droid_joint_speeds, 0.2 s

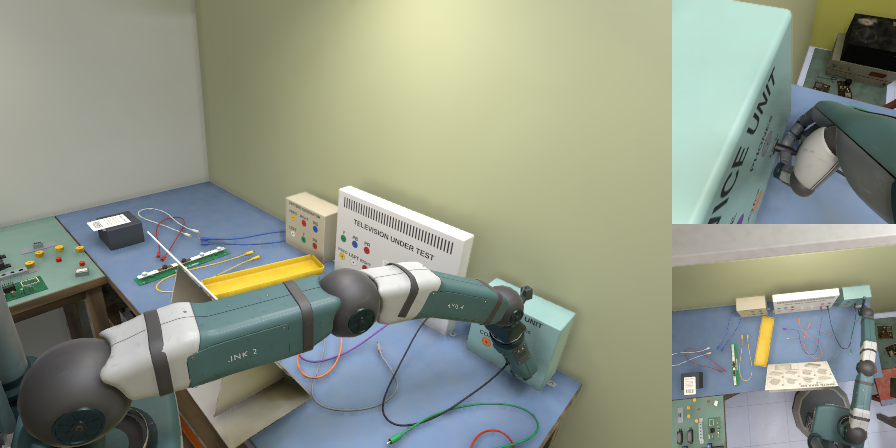R joints -2 79 33 42 94, 853 65 43, 35 62 -71, 24 -79 -57, 0, tips 14 39 104, 18 58 108, 6 45 62. Torso joints 623. Base. Camera 157 -439 720, 39 81 -43, 91 -41 5

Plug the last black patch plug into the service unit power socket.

[0.01, -0.14, 0.28, -0.15, -0.01, 0.99, -0.015, -0.050, 0.020, -0.007, 0.055, 0.025, 0.000, 0.000, 0.000, 0.000, 0.002, 0.000, 0.01]
